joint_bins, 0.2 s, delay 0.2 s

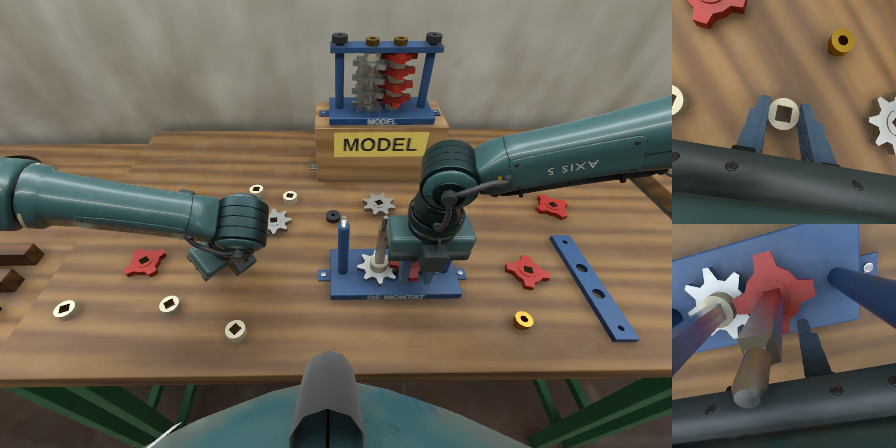R joints 105 35 -120 114 -90 65 77, 409 -135 50, 5 0 -100, -1 -100 0, 28. L joints 89 32 -113 111 -127 91 132, 469 195 26, 40 42 -82, 72 -69 0, 29. Torso joints 370. Base. Camera 110 -1 479, 70 -1 -72, -2 -100 0

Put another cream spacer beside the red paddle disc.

145 156 125 146 127 136 117 64 139 117 139 143 142 140 128 0 129 128 128 128
